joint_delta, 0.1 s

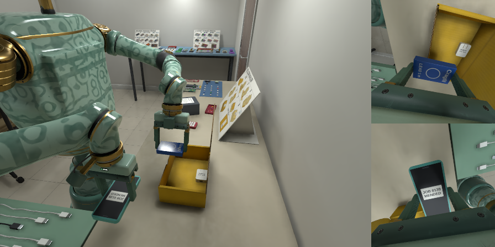R joints 64 71 -77 127 106 -102 -1, 344 -306 1003, 0 0 -100, -100 3 0, 68. L joints 76 5 -87 82 103 -89 11, 433 -89 1001, -1 -26 -96, 100 -2 0, 89. Torso joints 425. Base. Camera 577 -614 1416, -15 85 -51, 99 17 -1

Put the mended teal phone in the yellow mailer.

R501499500501501498502490 L490536509497502504457494 B500500500
